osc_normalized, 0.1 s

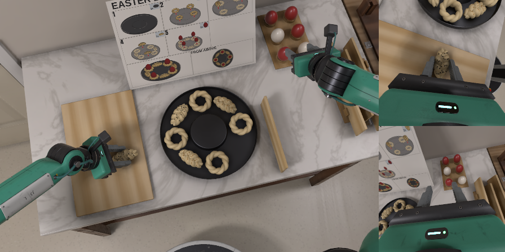R 579 -552 209, 72 -15 -68, -20 -98 -1, 52. L 567 6 34, -2 -60 -80, -100 4 0, 38. Base. Camera 227 -62 1149, 29 -13 -95, -43 -90 -1

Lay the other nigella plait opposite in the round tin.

[0.000, 0.000, 0.000, 0.000, 0.000, 0.000, 0.06, -0.008, -0.017, 0.039, 0.001, 0.005, 0.013, 0.39, 0.000, 0.000, 0.000]
